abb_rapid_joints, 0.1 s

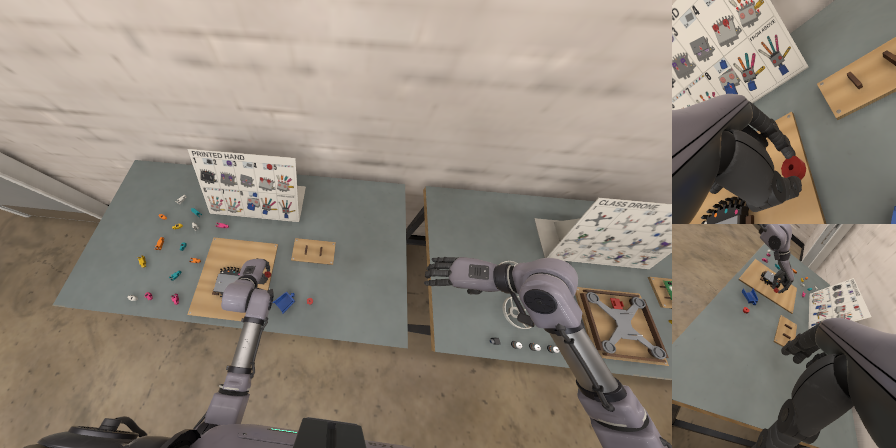R joints -12 55 129 82 -76 -48, 340 -300 299, 0 1 -100, 18 98 1, 96, tips 15 -12 123, 26 105 124, 5 106 125, -16 106 122, -40 102 103. L joints -22 1 103 -6 -45 13, 347 290 81, -1 -1 -100, -99 -16 1, 9, tips 15 -29 124, 22 -62 126, 5 -45 63, -12 -42 56, -28 -40 51. Torso joints 705. Base. Camera 218 6 944, 39 4 -92, 11 -99 0
T_ROB_R: MoveAbsJ [-11.8,54.6,129.5,82.1,-76.3,-48.4], vmax, fine, tool0;
T_ROB_R: g_MoveTo 96.0;
T_ROB_R: Set_thumb [15.0,-12.1,123.0];
T_ROB_R: Set_index [25.9,105.5,124.4];
T_ROB_R: Set_middle [5.0,106.4,125.3];
T_ROB_R: Set_ring [-16.1,106.2,121.7];
T_ROB_R: Set_little [-39.7,102.1,103.2];
T_ROB_L: MoveAbsJ [-21.5,1.1,102.6,-6.3,-45.2,13.3], vmax, fine, tool0;
T_ROB_L: g_MoveTo 9.4;
T_ROB_L: Set_thumb [14.7,-28.8,124.0];
T_ROB_L: Set_index [21.8,-61.8,125.7];
T_ROB_L: Set_middle [5.0,-44.6,63.2];
T_ROB_L: Set_ring [-11.7,-42.2,55.9];
T_ROB_L: Set_little [-27.6,-39.7,51.4];
Set_torso [705.3];
Set_base [0.0,0.0,0.0];

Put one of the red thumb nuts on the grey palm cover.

T_ROB_R: MoveAbsJ [-11.8,54.5,129.5,82.0,-76.4,-48.4], vmax, fine, tool0;
T_ROB_R: Set_thumb [15.0,-12.0,123.1];
T_ROB_R: Set_index [25.9,105.4,124.4];
T_ROB_R: Set_middle [5.0,106.3,125.3];
T_ROB_R: Set_ring [-16.1,106.2,121.8];
T_ROB_R: Set_little [-39.7,102.0,103.2];
T_ROB_L: MoveAbsJ [-21.4,0.0,98.5,-26.7,-48.4,47.3], vmax, fine, tool0;
T_ROB_L: g_MoveTo 0.0;
T_ROB_L: Set_thumb [16.7,-43.2,119.5];
T_ROB_L: Set_index [20.8,-47.0,120.6];
T_ROB_L: Set_middle [5.0,-44.8,62.9];
T_ROB_L: Set_ring [-11.6,-42.4,55.5];
T_ROB_L: Set_little [-27.4,-39.9,51.0];
Set_base [0.1,-0.1,0.0];
